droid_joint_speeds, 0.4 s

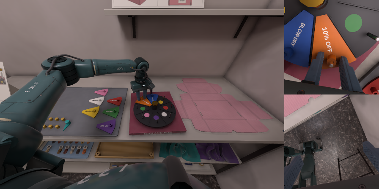R joints -6 108 18 114 -69 93 -152, 352 -398 1052, 0 0 -100, 0 -100 0, 110. L joints 93 30 -99 83 -86 83 91, 527 144 910, 0 -1 -100, -62 78 -1, 29. Torso joints 362. Base. Head 16 40. Camera 111 23 1300, 74 21 -64, 27 -96 0

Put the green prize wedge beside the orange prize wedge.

[0.00, 0.00, 0.00, 0.00, 0.00, 0.00, 0.00, 0.00, 0.15, 0.14, 0.08, 0.16, 0.09, 0.16, -0.09, 0.74, 0.000, 0.000, 0.000, 0.000, 0.00, 0.00]
